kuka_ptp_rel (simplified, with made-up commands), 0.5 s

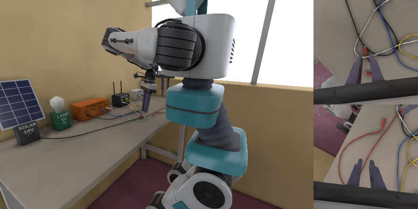R joints 107 82 -112 120 -81 82 -73, 343 -334 104, -7 16 -98, 94 35 0, 21. L joints 98 -16 -111 81 -83 78 151, 368 -108 52, 10 15 -98, 83 -56 0, 21. Torso joints 298. Base. Camera -94 585 352, 46 -84 -30, -87 -48 2

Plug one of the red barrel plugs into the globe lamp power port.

L: PTP_REL {A1 -2.32, A2 1.88, A3 -2.99, A4 0.87, A5 -2.63, A6 -3.00, A7 -0.08}
L: GRIP(13.8)
